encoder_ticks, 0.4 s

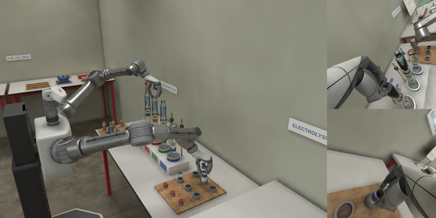R joints 101 62 -118 67 -98 55 -102, 767 -436 90, 2 -3 -100, 71 -71 4, 15, tips 15 28 134, 17 70 136, 7 47 74, -11 44 66. L joints 114 52 -77 85 105 -68 27, 704 60 414, -1 -4 -100, -81 58 -1, 16, tips 15 -31 134, 27 -62 136, 8 -64 135, -11 -47 60. Torso joints 483. Base. Camera 13 -1412 924, 43 83 -35, 89 -46 -2
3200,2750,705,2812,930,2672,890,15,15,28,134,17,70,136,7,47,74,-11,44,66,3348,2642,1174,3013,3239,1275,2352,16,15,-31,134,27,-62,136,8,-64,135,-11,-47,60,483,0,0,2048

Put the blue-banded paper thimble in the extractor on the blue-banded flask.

3201,2751,705,2814,929,2672,890,0,14,33,133,17,66,135,7,47,74,-11,44,66,3352,2639,1178,3005,3243,1267,2348,1,7,-57,124,23,-48,130,6,-54,131,-11,-47,60,483,0,0,2048
